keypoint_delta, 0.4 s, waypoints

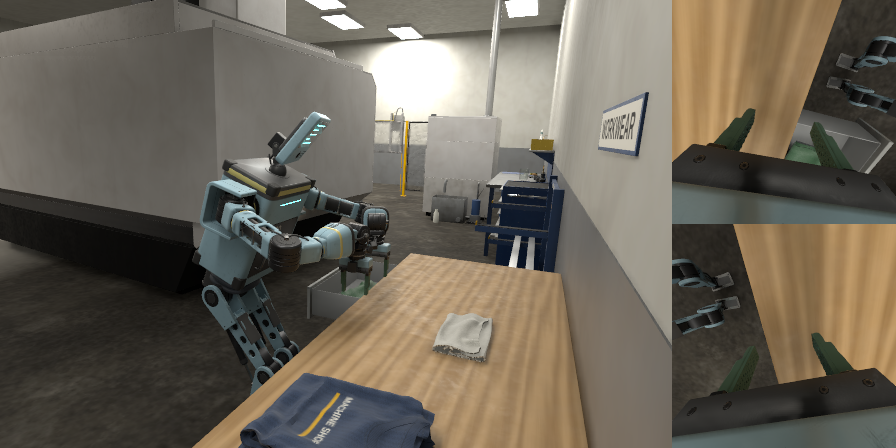R 81 547 1467, 0 100 0, 92 0 -38, 75. L 170 545 1667, 1 100 0, -92 1 39, 78. Base. Camera 1449, 0 20 98, 100 -2 0

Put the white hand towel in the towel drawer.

R499500501502499499502499499 L499500500502501500502499500 B500467500
